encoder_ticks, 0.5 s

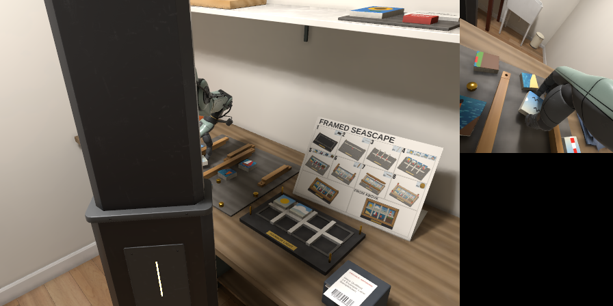R joints 19 32 42 28 -98 -131, 553 -79 53, 1 0 -100, -33 94 -1, 32, tips 19 20 149, 19 91 150, 8 53 82, -13 48 73. Torso joints 826. Base. Camera -776 -137 782, 88 -5 -47, -7 -100 -3
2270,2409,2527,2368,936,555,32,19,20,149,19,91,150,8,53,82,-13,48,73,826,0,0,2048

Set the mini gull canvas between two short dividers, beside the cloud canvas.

2358,2280,2804,2413,850,707,17,20,31,147,20,80,149,8,53,77,-13,50,69,826,0,0,2048
